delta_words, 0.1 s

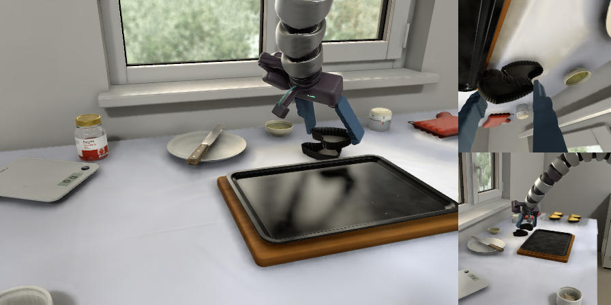R 205 291 843, 28 78 56, -83 -10 55, 100. Camera 370, 0 39 92, 100 1 0

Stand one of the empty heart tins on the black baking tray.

R right 6 up 2 near 49 tipnear 1 cw 2 close 6
